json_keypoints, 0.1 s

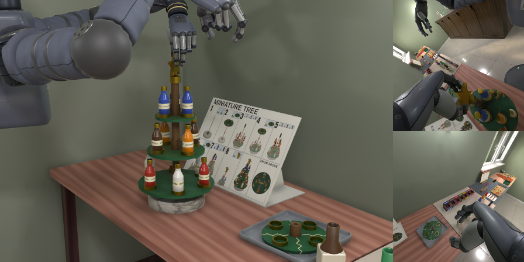R 476 -337 1334, 31 30 -90, 69 -72 0, 43, tips 14 18 124, 24 75 125, 6 76 125, -10 40 66, -22 39 60. L 511 71 1228, 0 0 -100, 13 99 0, 38, tips 17 -20 124, 23 -74 125, 7 -72 125, -10 -40 65, -21 -39 59. Base. Camera 34 -1324 1409, 35 90 -26, 93 -36 0
{"right": {"points": [439.0, -372.6, 1442.0, 454.7, -314.6, 1333.5, 497.9, -359.8, 1333.6], "thumb": [14.5, 17.9, 124.0], "index": [24.0, 75.3, 125.0], "middle": [6.1, 75.6, 125.5], "ring": [-9.6, 40.2, 65.7], "little": [-21.7, 38.7, 59.5]}, "left": {"points": [510.6, 71.2, 1348.4, 514.9, 99.9, 1228.3, 507.0, 41.9, 1228.4], "thumb": [17.5, -19.6, 124.3], "index": [22.9, -73.8, 125.2], "middle": [6.6, -72.4, 125.1], "ring": [-9.7, -40.1, 65.3], "little": [-21.5, -39.2, 58.9]}, "base": [0.0, 0.0, 0.000]}

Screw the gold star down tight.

{"right": {"points": [438.6, -372.6, 1441.9, 454.3, -314.6, 1333.5, 497.6, -359.8, 1333.6], "thumb": [14.6, 17.9, 124.0], "index": [24.0, 74.9, 125.0], "middle": [6.0, 76.0, 125.1], "ring": [-9.7, 40.3, 64.8], "little": [-21.5, 38.7, 59.5]}, "left": {"points": [510.1, 72.3, 1350.2, 508.0, 106.2, 1230.2, 513.1, 38.0, 1230.3], "thumb": [16.5, -14.6, 124.3], "index": [22.9, -78.8, 125.2], "middle": [6.6, -79.4, 125.1], "ring": [-9.7, -40.1, 65.5], "little": [-21.3, -39.2, 59.1]}}
